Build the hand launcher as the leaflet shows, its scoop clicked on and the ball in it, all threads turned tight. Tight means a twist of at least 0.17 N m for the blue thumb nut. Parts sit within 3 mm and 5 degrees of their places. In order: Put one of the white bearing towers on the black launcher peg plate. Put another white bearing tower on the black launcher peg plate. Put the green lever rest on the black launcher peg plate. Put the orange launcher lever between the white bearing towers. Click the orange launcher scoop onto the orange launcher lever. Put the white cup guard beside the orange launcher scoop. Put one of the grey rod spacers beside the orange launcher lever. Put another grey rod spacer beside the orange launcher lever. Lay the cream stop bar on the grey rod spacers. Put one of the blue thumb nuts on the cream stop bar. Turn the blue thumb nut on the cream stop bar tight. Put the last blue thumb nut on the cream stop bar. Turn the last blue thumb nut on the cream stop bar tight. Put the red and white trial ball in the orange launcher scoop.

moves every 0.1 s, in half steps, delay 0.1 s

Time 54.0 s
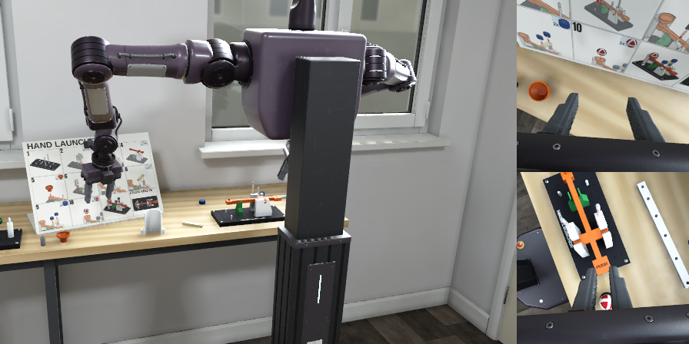C518 R525640688463593500499500600015e620546686 L375649632476595522569501572059e401532561

R543482515500534500500 L434542434506436508500
R524488509500520500500 L444536442506446508500
L462524459506462508500
L479512476502478505500
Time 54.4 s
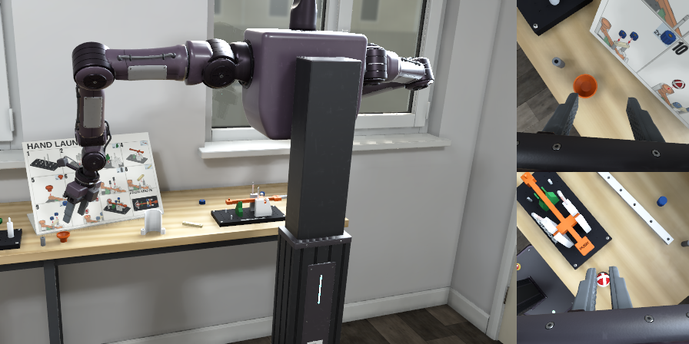C518 R535635692464593510526500597015e629543678 L363658619464593511531501595059e400536563

L493504489501490503500
R504500499
hold
hold
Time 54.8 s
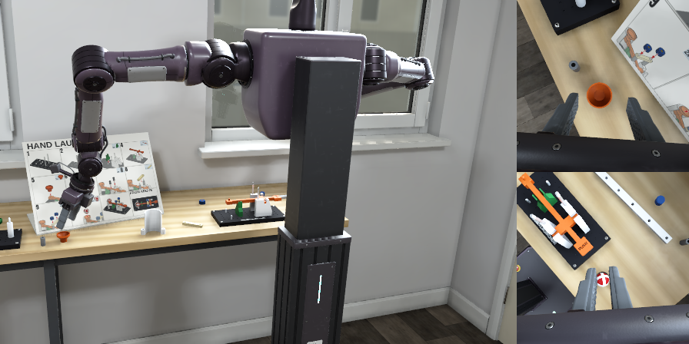C518 R535635693465593510528500596015e629543678 L358661614460591507517499599059e400538564

hold
hold
L504496501
hold
hold
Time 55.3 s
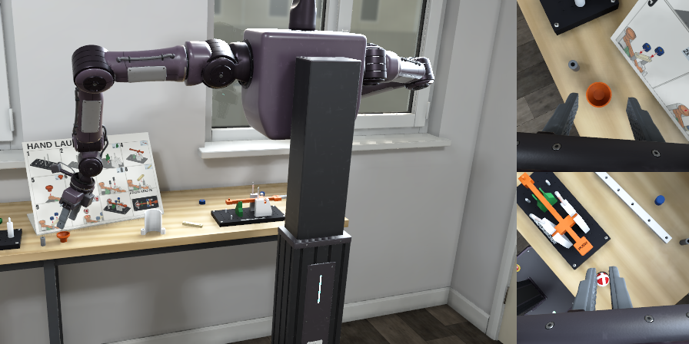C518 R535635693465593510528500596015e629543678 L358661615460591507517500599059e400538564

hold
L500512494
L499526491
L496534492
L492536497
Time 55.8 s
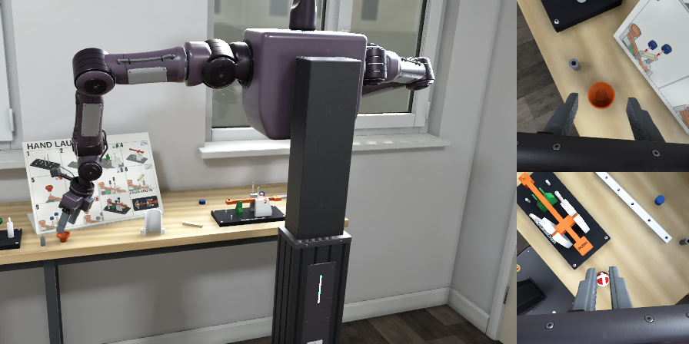C518 R535635692465593510528500596015e629543678 L358664614460591507517500599059e400539564

L492528499
L494518500497500501500
L498508499
L500500500
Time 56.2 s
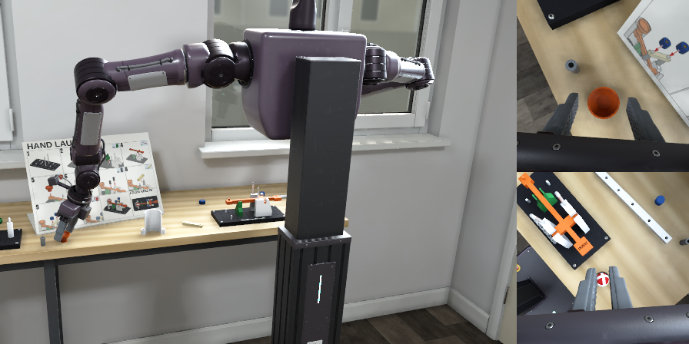C518 R535635693465593510528500596015e629543678 L356671613460591506517501599059e400545567

L501498498502500501500
L503498499502500501460
L503498499500500500460
L503498499500500500460
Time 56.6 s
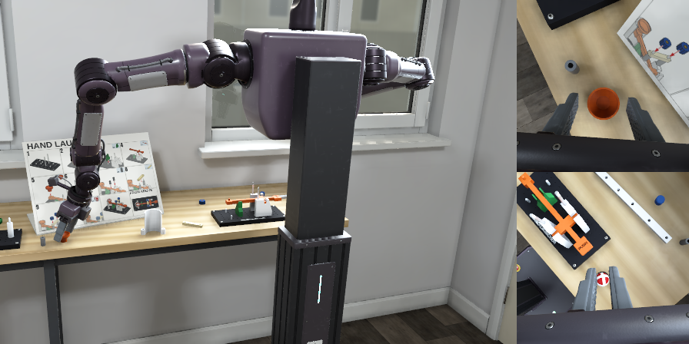C518 R535635692465593510528500596015e629543678 L356671613460591507517500599059e400545567

hold
hold
L501498498500500500460
L503498499500500500490
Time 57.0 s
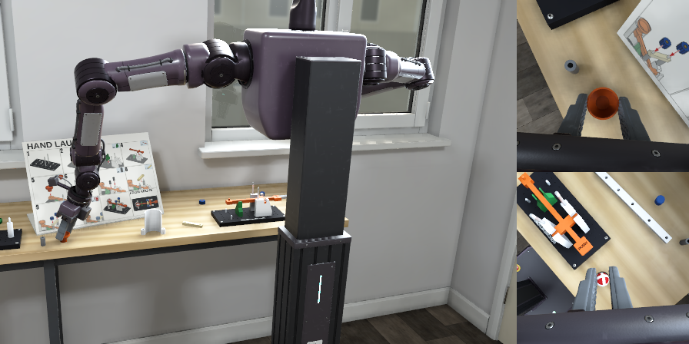C518 R535635693465593510528500596015e629543678 L356671613460591507517500599037e400545567

L503498499500500500490
L503498499500500500490
hold
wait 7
R487506493499498502485 L509474499
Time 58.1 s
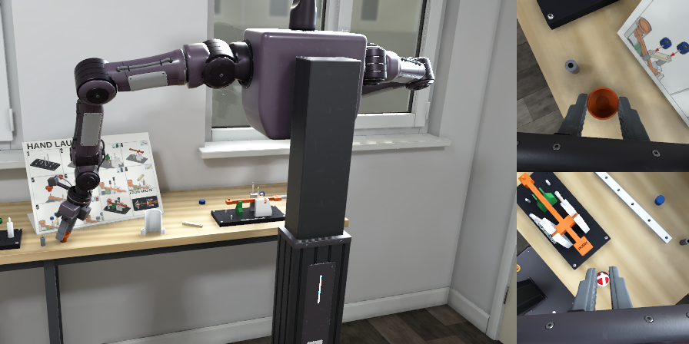C518 R535635693465593510528500596015e629543678 L356671613460591507517500599037e400545567

R469514487501496503500 L520450498500502500500
R452524481501496503500 L540436506498508499500
R444532478501494504500 L562432516497514497500
R452530481501494504500e453520530 L581446529496524494500
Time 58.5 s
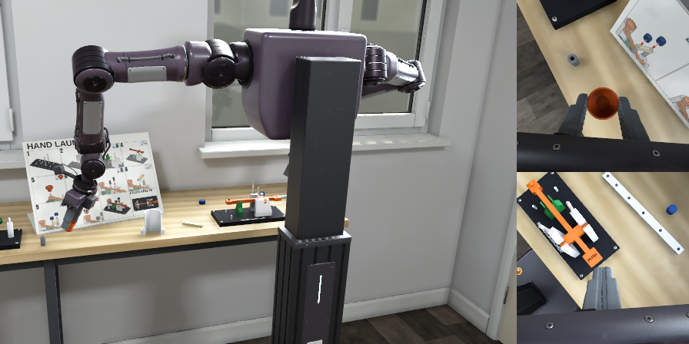C518 R526639689463592509525500597000e624546683 L362660614461592508521501598037e400538564

R463524485501496503500e460516524 L593464542496532492500
R465522485501496503500 L598472546496536492500
R460526481501494503500 L601472544496536494500
R452526481501494503500 L600472546496536494500
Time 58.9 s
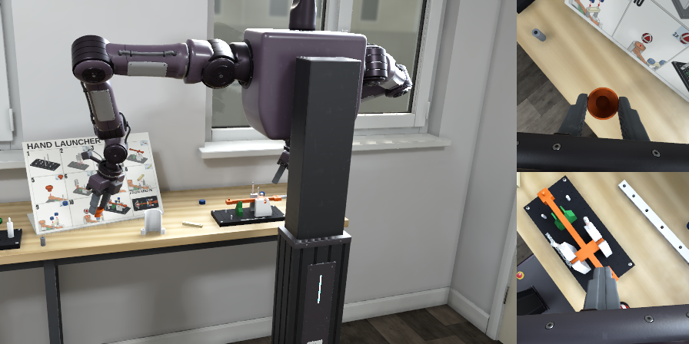C518 R517646686461592508521500598000e615551688 L383652624468594513545502590037e401532561

R445526481501494503500 L600474546496536494500
R454518486501496503500 L600476546498536495500
R469508491501498503500 L600478546499536496500
R487502495 L602480547499538496500
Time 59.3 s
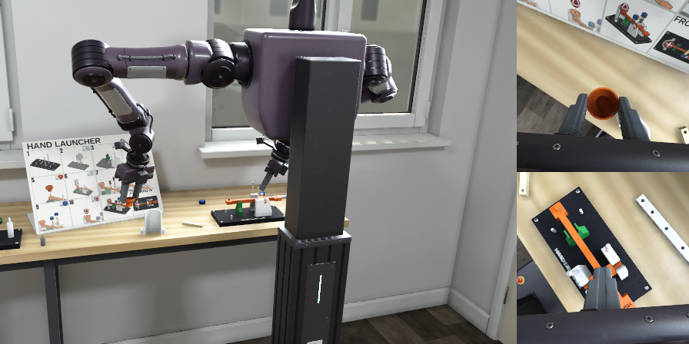C518 R506651682459591507517500599000e604557691 L404647634476595519568502574037e401534563

L605484546501538496500
L602490547501538496500
L602496547503538497500e498552546
L602500549505538498500e501556551
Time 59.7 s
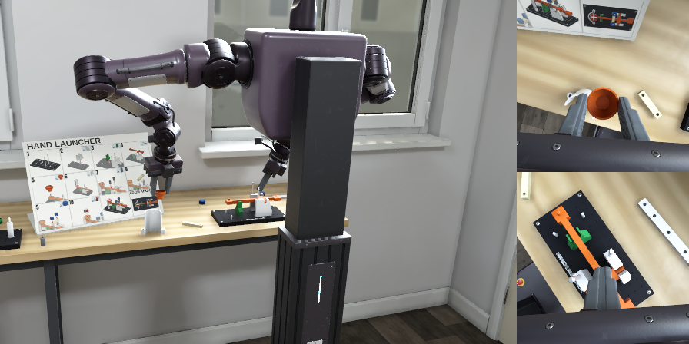C518 R505651682459591508517499599000e602558692 L424644644484596524585500553037e400543568

L602502549504538499500e506564555
L602506547504538499500
L604508548506538500500
L602510547508538501500
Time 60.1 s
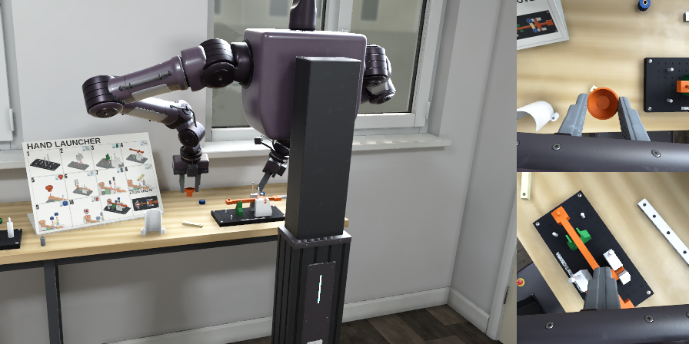C518 R505651682459591508517500599000e602558692 L449645657495595532597498522037e401557580

L602510547508538501500
L597510543508538501500
L590508540510534501500
L570504531508524501500
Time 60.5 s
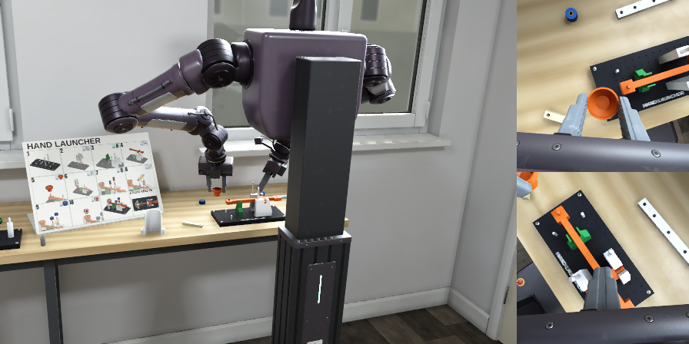C518 R505651682459591508517500599000e602558692 L471648668504593538600499493037e407570593

L542502519506516502500
L521500507
L506500500
hold
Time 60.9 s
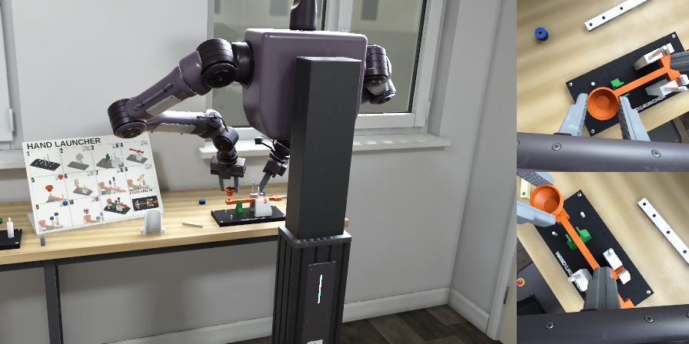C518 R505651682459591508517500599000e602558692 L480648672507591540599500483037e411575600

hold
hold
hold
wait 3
R501514498 L499510497
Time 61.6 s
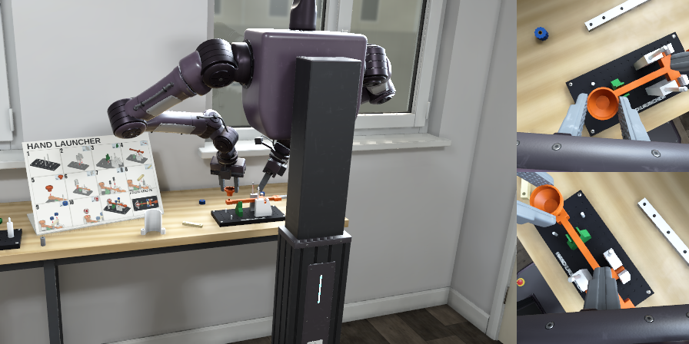C518 R505651682459591508517500599000e602558692 L480649672507591540599500483037e411575600

R501528498499500502500 L498518499
R501528498 L498516499
R501520498 L501510498
R501510498 L501508498
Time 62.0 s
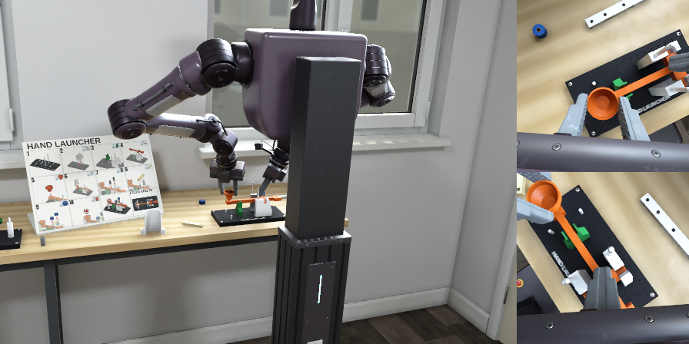C518 R505656682458590507517500599000e602560691 L479652672507591540599500483037e411575599

R501502498 L501506498
R500500500500500500500 L501506498
L501508498
L501510498
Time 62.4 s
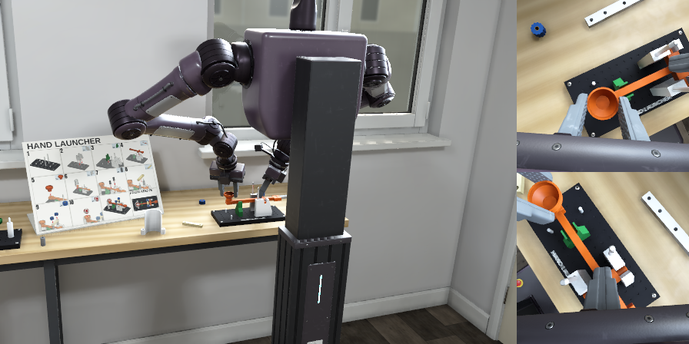C518 R505657682458590507517500599000e602560691 L479653672507591540599500483037e411575599

L501512498
L501512498
hold
hold
L500500500500500500500
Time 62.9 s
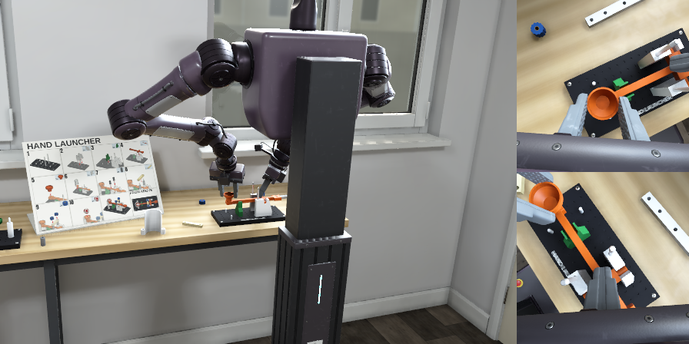C518 R505657682458590507517500599000e601560691 L479654672507591541599500483037e411575599

hold
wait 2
L501498498
hold
hold
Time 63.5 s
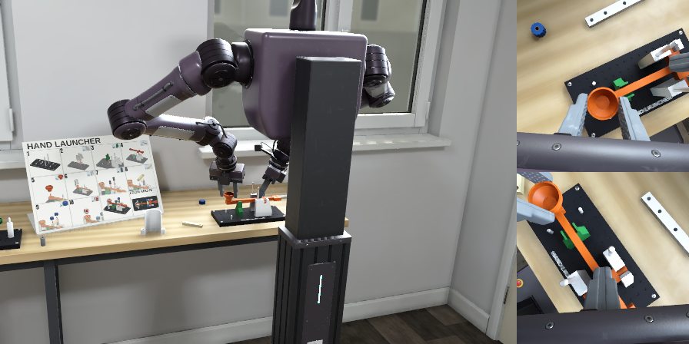C518 R505657682458590507517500599000e601560691 L479653672507591540599500483037e411575599

hold
hold
L501500498500500500511
hold
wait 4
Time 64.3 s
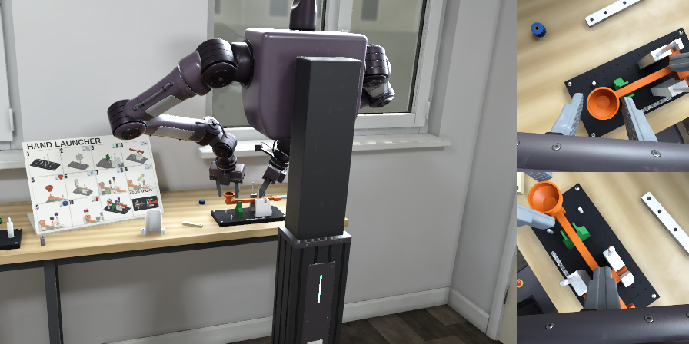C518 R505657682458590507517500599000e601560691 L479653672507591540599500483048e411575599

R505488498 L503490499
R510468497 L503478499
R522444499500500500540 L496462494500500500526
R539426503499502497500 L486446486500498500500
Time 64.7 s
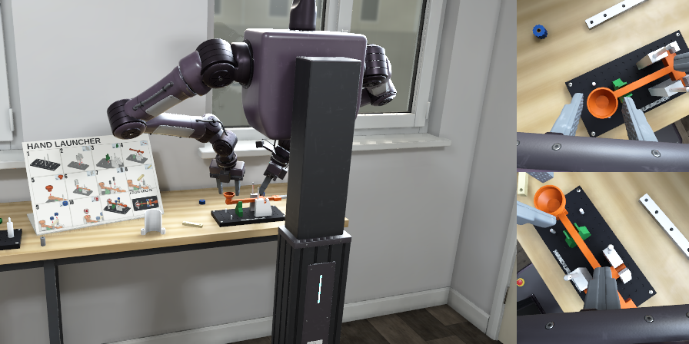C518 R506652682458590507517500599000e603559691 L479650672507591540599500483055e411575599

R557430512499506497500 L468452476498494499500
R579450524499508496500 L446478462496490501500
R589466531499510496500 L428498451496488501500
R589474531499510496500 L421508447496488501500
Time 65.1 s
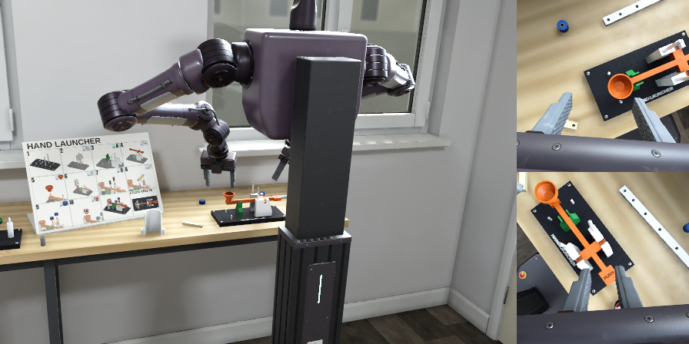C518 R521639687461592509522500598036e617549687 L470643665505592539599499489074e406569593

R574482524499510496500 L417512447497486501500
R551488518499506496500 L416514445498486499500
R528492510499502497500 L416514445498486499500
L415514446497486501500
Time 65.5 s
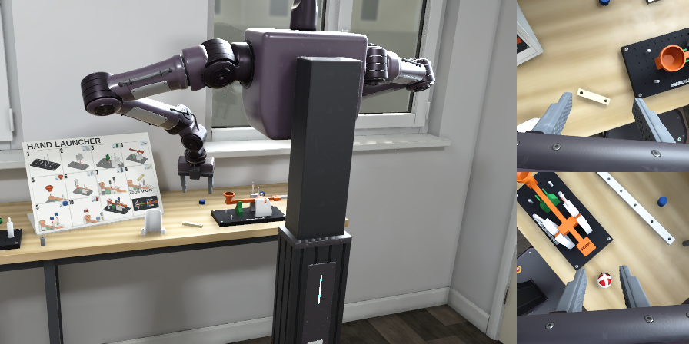C518 R534636691463592510527500596040e630544678 L454645654501593537600499498074e401555577

L418512445497486501500
R501500498 L418512445498486499500
L421512447498486499500
L426510450497486501500
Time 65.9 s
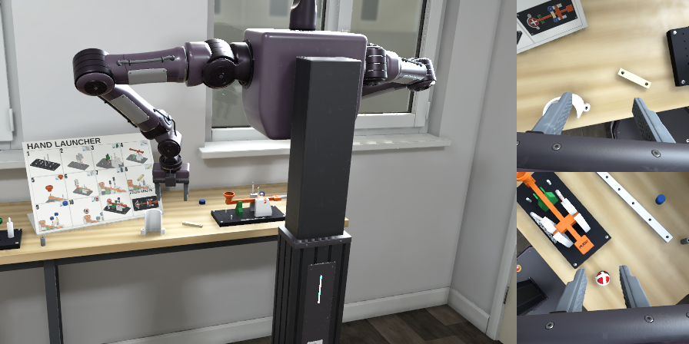C518 R536635692464593510528500596040e630543677 L432648641497594535599499511074e400540565

L440508460497490501500
L459506471498492499500
L478504484
L490502492
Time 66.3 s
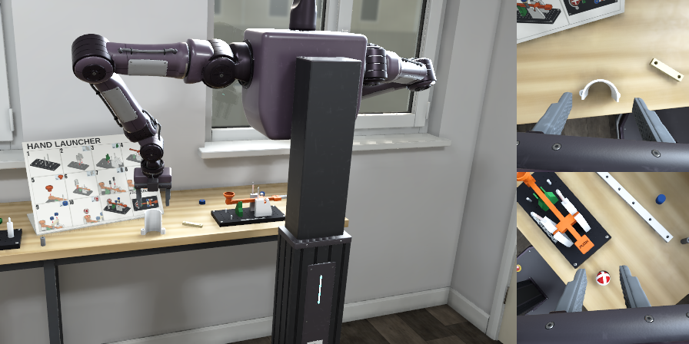C518 R536635692464593510528500596040e630543677 L421650633495594533598499518074e401531561

hold
L503498499
hold
hold
L506514500501498503500
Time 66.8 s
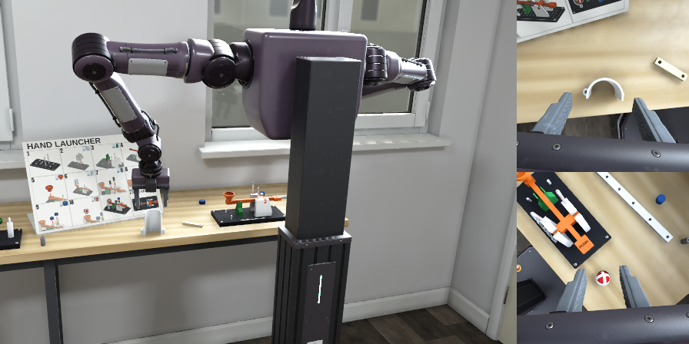C518 R536635692464593510528500596040e630543677 L420651633495594533598499518074e401531560

L508528501
L506534502
L501534509
L499530508
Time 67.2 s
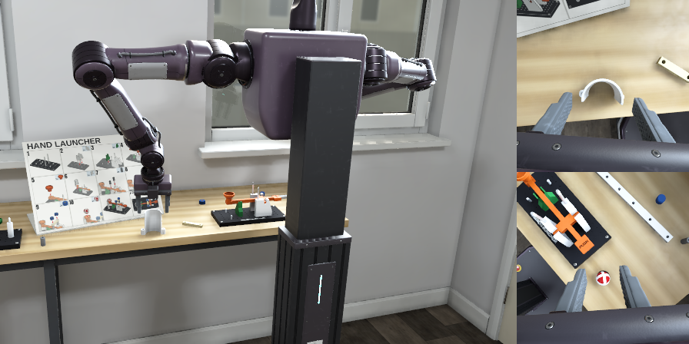C518 R536635692464593510528500596040e630543677 L421657634493594533598500519074e401535562

L500522506
L501510503
hold
L501498498
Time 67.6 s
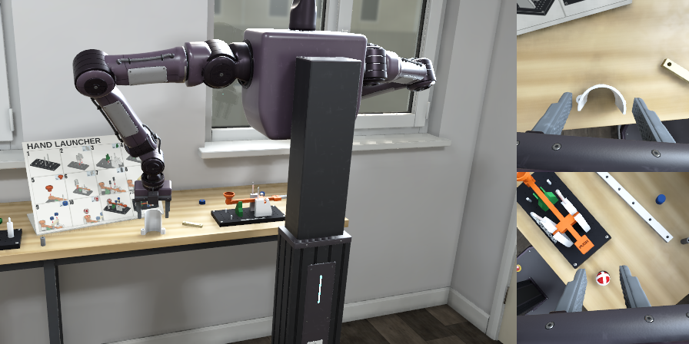C518 R536635692464593510528500596040e630543677 L421661635493594534598500519074e400540564

L501498498500500500497
hold
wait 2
L500500500502500501497
hold
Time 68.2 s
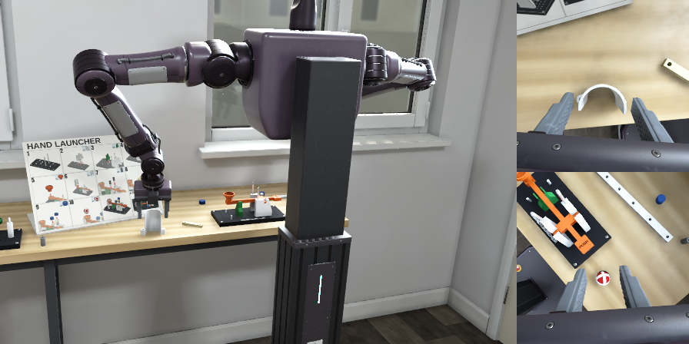C518 R536635692464593510528500596040e630543677 L420661635493594533598500519071e400540564

L503498497500500500497
hold
L501498498500500500497
hold
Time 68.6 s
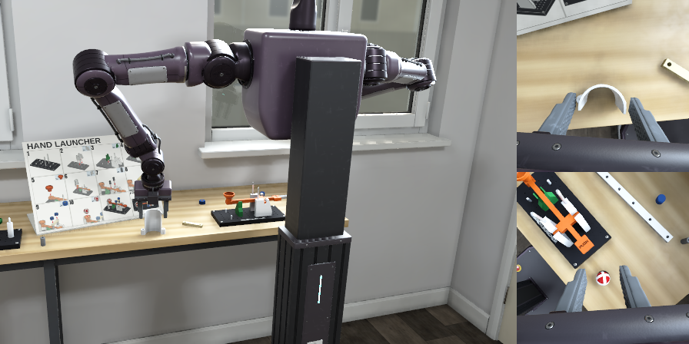C518 R536635692464593510528500596040e630543677 L421661635493594534598500519065e400540564

L500500500500500500497
hold
L503498499500500500497
hold
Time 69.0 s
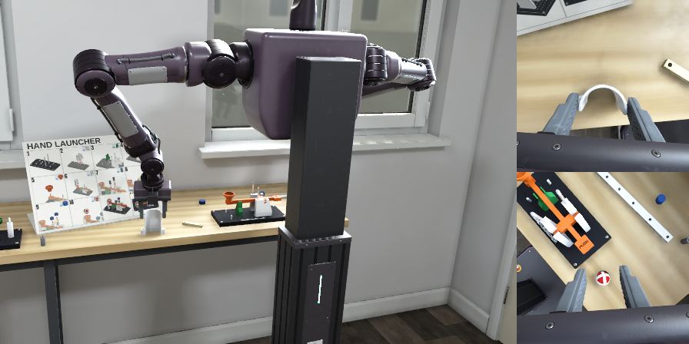C518 R536635692464593510528500596040e630543677 L420661635493594534598500519059e400540564

L503498499500500500497
hold
L501498498500500500497
hold
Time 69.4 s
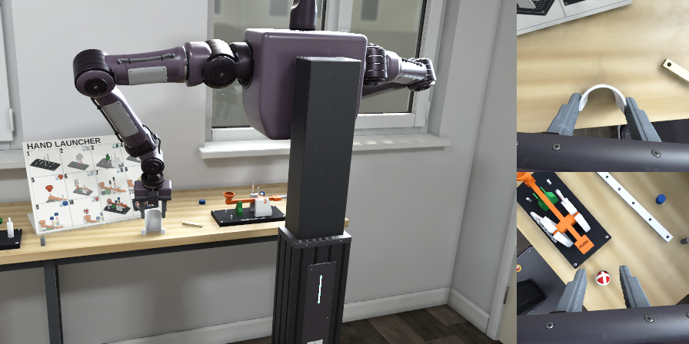C518 R536635692464593510528500596040e630543677 L421661635494594534598500519053e400540564

hold
hold
L503478492
L507454487500498500500
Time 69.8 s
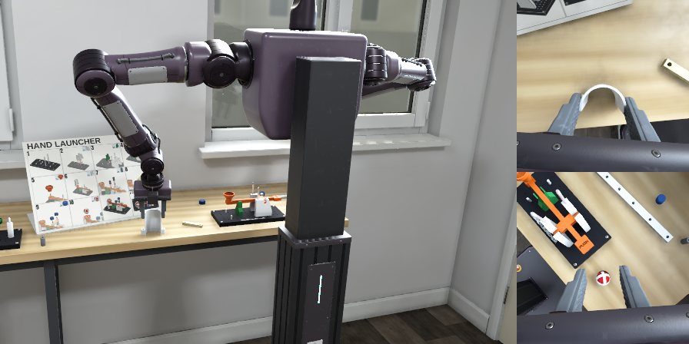C518 R536635692464593510528500596040e630543677 L421660635494594534598500519052e400540564

L519442494498488499500
L533440503495474496500
L550444516492460493500
L559450525490448492500
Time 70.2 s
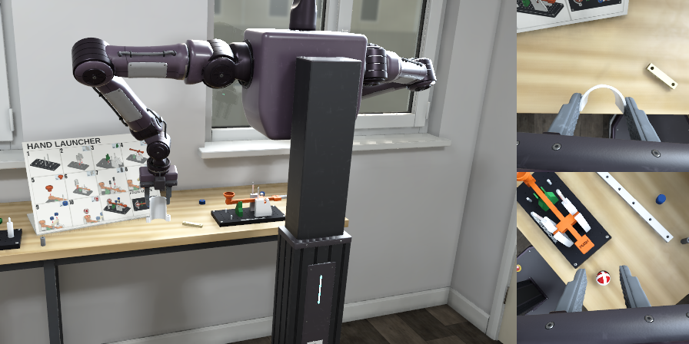C518 R536635692464593510528500596040e630543677 L424649634492595531596499529052e401533562

L560454528491446495500
L556458528492448497500
L554460528492450497500e502588603
L545470522494460498500e503556605
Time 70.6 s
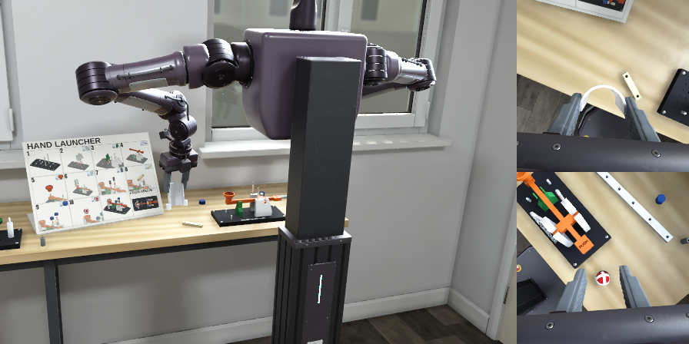C518 R536635692464593510528500596040e630543677 L439638641486597520574497567052e399547572

L532482518497472501500e503516594
L527490514497480501500e499482591
L524490511497482501500e501462592
L519490511497480501500e505456587
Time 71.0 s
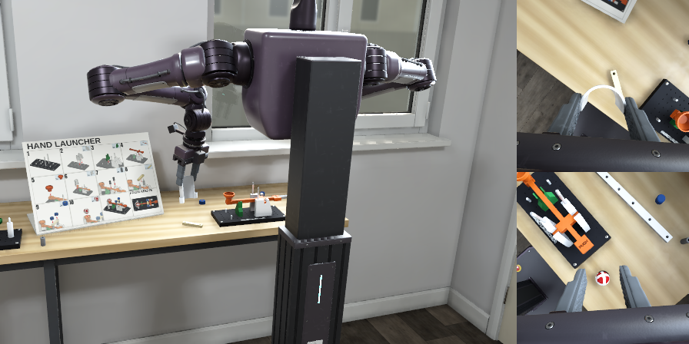C518 R536635692464593510528500596040e630543677 L446634645482597515558499581052e399552593

L521488512497480501500e510462580
L523488512497480501500e516466576
L539490522497468501500e533460603
L557490537499450504500e565448640
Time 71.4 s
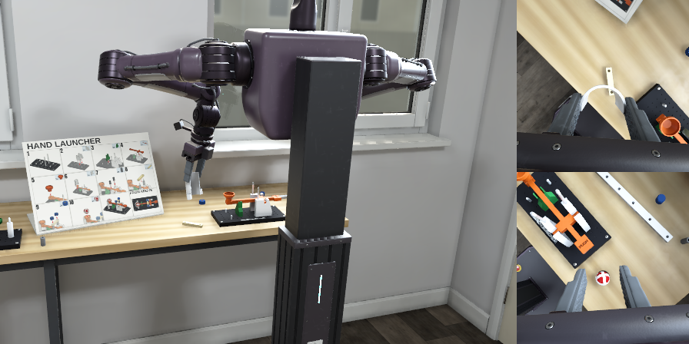C518 R536635692464593510528500596040e631543677 L451632649479597510544500590052e401543610

L567492549497440508500e592448647
L577498557499436508500e611460631
Re497498503 L579506558500436511500e621468609
L574512556502440511500e622468588
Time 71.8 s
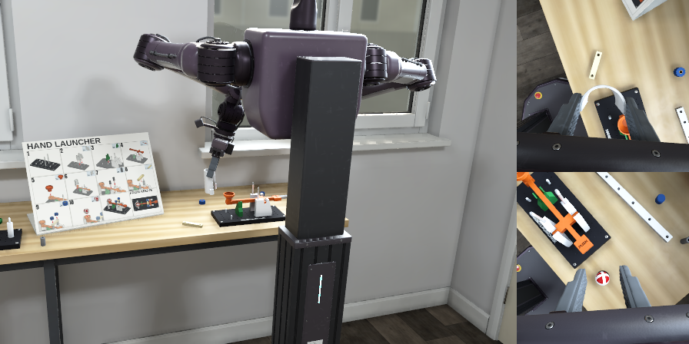C518 R536635692464593510528500596040e630543677 L466631661472596497499502600052e420533641

L562514547503450510500e608476562
L544510533502466507500e582484538
L524506517503482503500e546490519
L509500505502492501500
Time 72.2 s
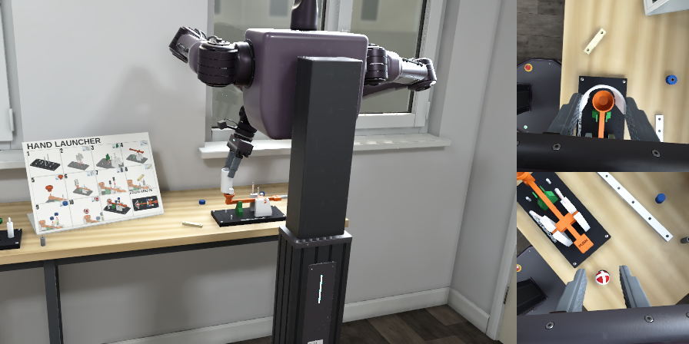C518 R536635692464593510528500596040e630543677 L478634671467594488467500594052e444527656

hold
L499500497
hold
L499508497
